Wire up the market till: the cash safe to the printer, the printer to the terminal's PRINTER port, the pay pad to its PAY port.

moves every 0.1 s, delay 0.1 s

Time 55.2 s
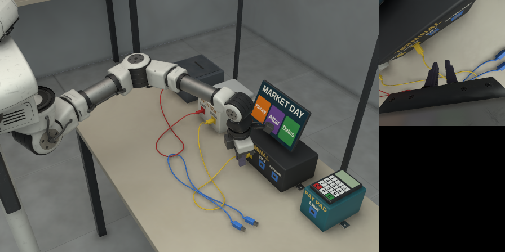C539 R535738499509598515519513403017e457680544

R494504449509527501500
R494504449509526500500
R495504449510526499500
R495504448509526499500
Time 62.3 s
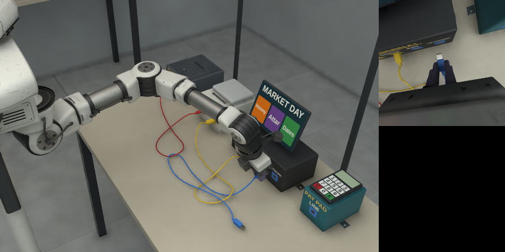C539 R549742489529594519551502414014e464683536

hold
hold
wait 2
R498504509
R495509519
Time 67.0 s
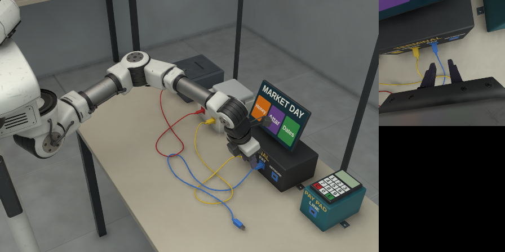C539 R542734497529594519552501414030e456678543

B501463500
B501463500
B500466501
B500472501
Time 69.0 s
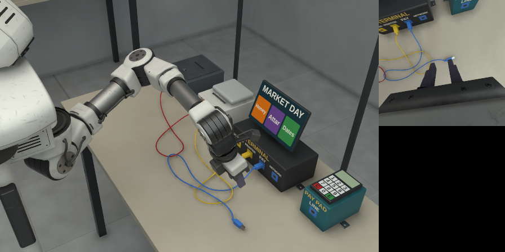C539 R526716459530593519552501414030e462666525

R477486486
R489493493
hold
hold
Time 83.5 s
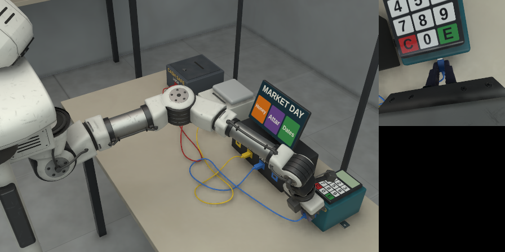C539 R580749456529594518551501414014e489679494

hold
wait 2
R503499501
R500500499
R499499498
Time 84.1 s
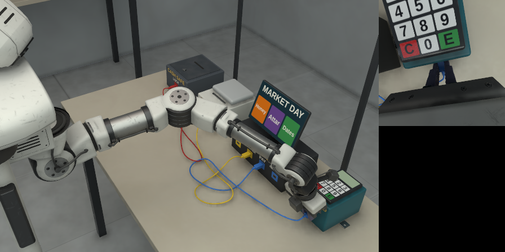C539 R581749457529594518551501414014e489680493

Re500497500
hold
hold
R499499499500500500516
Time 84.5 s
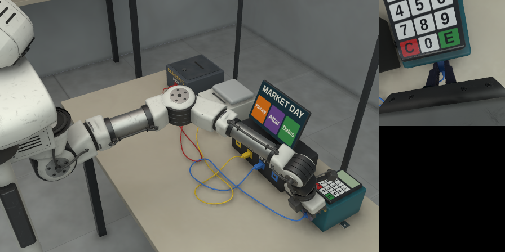C539 R581749457530593519551500414014e489679494

hold
hold
hold
hold
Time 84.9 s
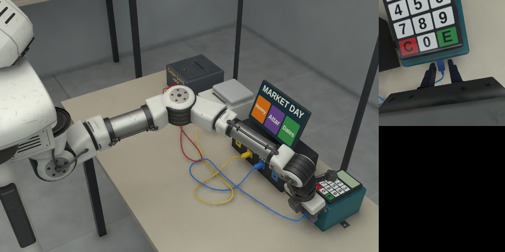C539 R581749456530593519551500414030e489679494

hold
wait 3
R497490498
R492479495
R481468488e491475507
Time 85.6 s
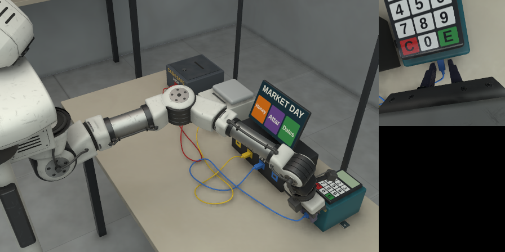C539 R581748456530594519551500414030e489678494

R469464482
R460470477
R457480475e489479509
R464489479e492483505
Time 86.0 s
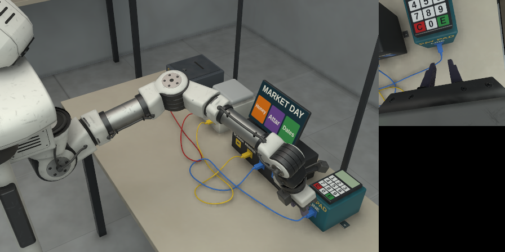C539 R569734449531593518551500414030e485668498

R475492485
R487497492
hold
hold
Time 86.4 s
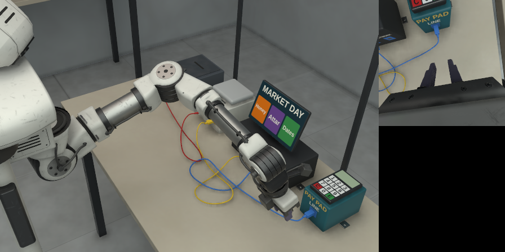C539 R558731443531593519551500414030e482663499

R500500500
hold
hold
hold
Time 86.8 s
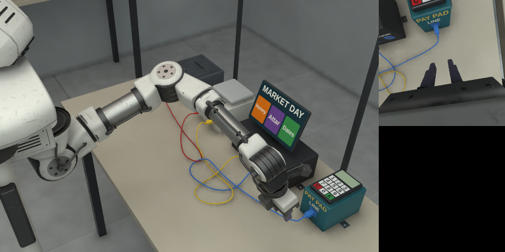C539 R558731443530594518551500414030e482663499

hold
hold
hold
hold
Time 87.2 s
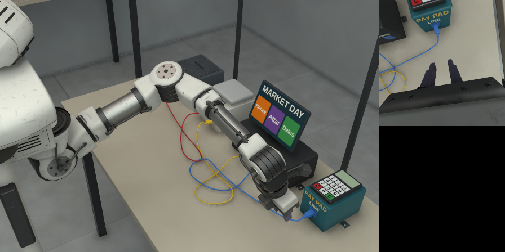C539 R558731443530594518551500414030e482663499

done
